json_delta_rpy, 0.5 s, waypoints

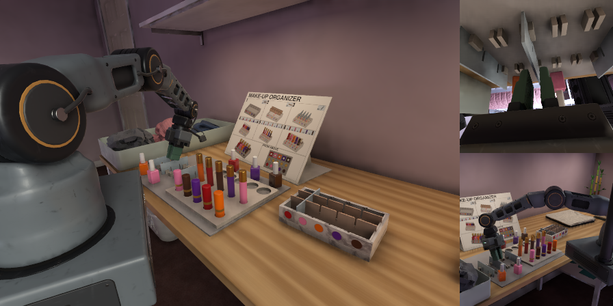R 298 510 64, -40 -14 -91, 34 -94 0, 14. Base. Camera 196 -352 358, 34 88 -33, 93 -38 -5

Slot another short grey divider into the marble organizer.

{"arm": {"position": {"x": 0.0, "y": 0.0, "z": -8.0}, "grip": 0.00}, "base": {"forward": 0.3, "left": 0.0, "turn_left": 0.0}}
